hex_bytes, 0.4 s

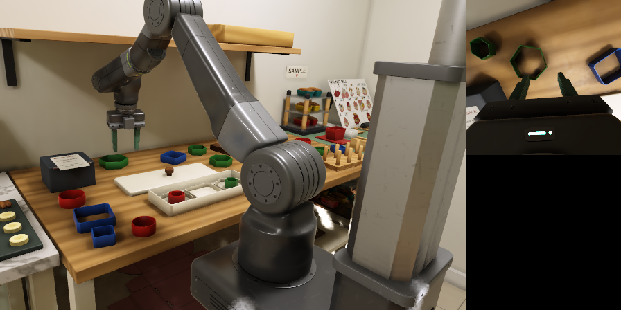R -337 338 1103, -7 99 12, 86 0 52, 58. Base. Camera 1270, 2 30 95, 100 -6 0

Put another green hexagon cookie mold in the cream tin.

A1F3FC85E7D986787A784800800800
